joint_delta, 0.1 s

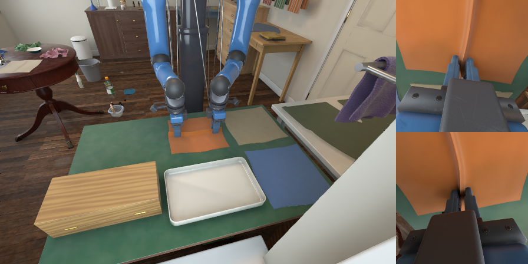R joints -3 -5 105 0 -101 -82, 404 -196 13, 0 0 -100, 100 -7 0, 14. L joints -35 9 89 0 -98 -59, 418 -20 13, 0 0 -100, -100 7 0, 15. Torso joints 675. Base. Camera 1011 -275 569, -71 21 -67, 25 97 3

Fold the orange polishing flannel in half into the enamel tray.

R501501496500503499497 L502502491501504499497 B500500500
